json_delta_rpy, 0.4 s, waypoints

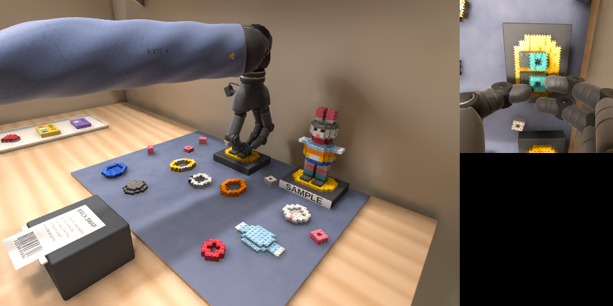R 935 -239 62, 4 3 -100, 100 -5 4, 10, tips 0 -17 159, 15 19 161, -15 10 157. Base. Camera 417 -638 356, 67 60 -43, 68 -74 2

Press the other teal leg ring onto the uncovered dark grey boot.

{"arm": {"position": {"x": -1.6, "y": 0.2, "z": -7.6}, "rotation": {"roll": 0.0, "pitch": -0.1, "yaw": 0.0}, "grip": 0.00, "thumb": {"thumb_x": 0.0, "thumb_y": 6.7, "thumb_z": -3.5}, "index": {"index_x": 0.0, "index_y": -10.7, "index_z": -4.9}, "middle": {"middle_x": 0.0, "middle_y": 0.7, "middle_z": 0.1}}, "base": {"forward": 0.0, "left": 0.1, "turn_left": 0.0}}
